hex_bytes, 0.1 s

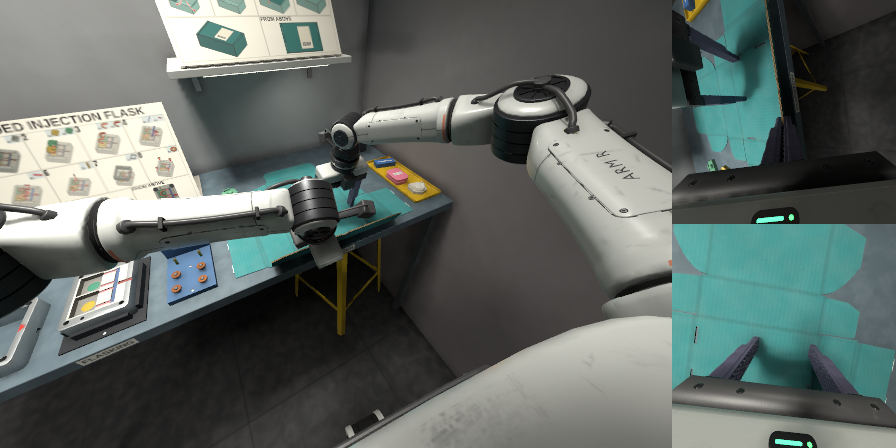R 0 438 532, -11 97 20, 88 0 47, 92. L -39 407 354, -3 86 51, 40 48 -78, 3. Base. Head -22 44. Camera 1255, 0 69 72, 100 0 0

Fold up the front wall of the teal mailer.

82580D7378008008004777F47D480175F8097DAFFF800800800800800
